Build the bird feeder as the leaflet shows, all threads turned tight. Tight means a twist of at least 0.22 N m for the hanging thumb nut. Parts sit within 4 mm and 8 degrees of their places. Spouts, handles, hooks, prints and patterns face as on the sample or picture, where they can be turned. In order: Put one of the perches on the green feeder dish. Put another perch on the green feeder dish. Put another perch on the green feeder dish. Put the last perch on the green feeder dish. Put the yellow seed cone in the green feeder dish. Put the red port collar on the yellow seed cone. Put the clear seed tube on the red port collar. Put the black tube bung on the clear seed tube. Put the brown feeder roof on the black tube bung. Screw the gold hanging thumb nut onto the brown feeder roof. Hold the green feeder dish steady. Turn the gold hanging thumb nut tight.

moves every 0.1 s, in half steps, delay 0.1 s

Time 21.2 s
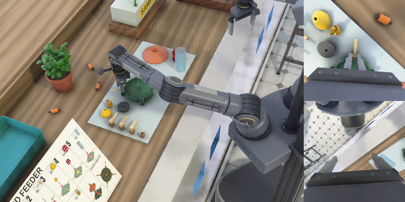C550 R580823624500600500414500449110e655772601 L439880587498600499482500598013e500824536

hold
hold
L504498498
hold
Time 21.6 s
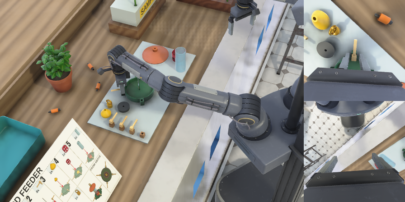C550 R580823624500600500414500450110e655772601 L439881588498600499482501598030e499825537

L504492498
L504482500
L504466498
L504448491501494502500
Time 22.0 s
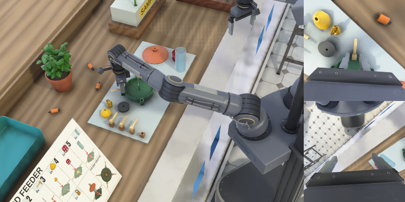C550 R580823624500600500414500450110e655772601 L439878587498600499482501598030e500823537

L507436478500486504500
L513440457499476507500
L516452437498468508500
L520466423496462509500e526456430
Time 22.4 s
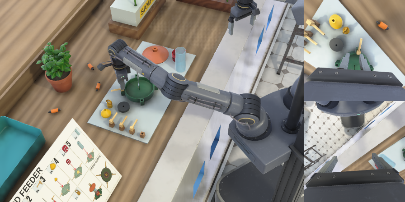C550 R580823624500600500414500449110e655772601 L440867581495600498470500595030e502817534

L521478421496462509500
L522488418496462509500
L521490416496462509500
L523494415493462508500
